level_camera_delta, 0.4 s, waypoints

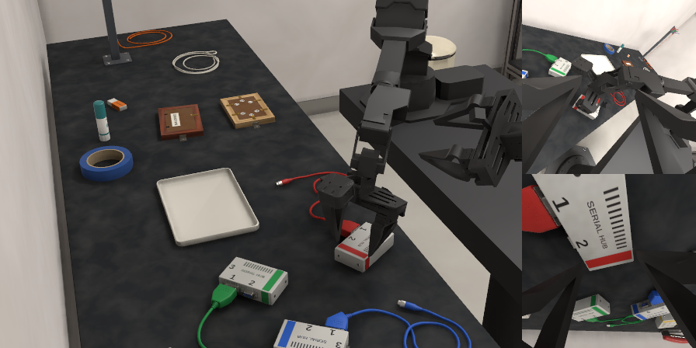R 128 730 963, -16 97 -17, 76 1 -65, 66. L 231 489 884, -76 34 55, 45 -35 82, 66. Camera 773, -2 52 86, 100 4 0

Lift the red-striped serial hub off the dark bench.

R499517500500500501500 L500500500
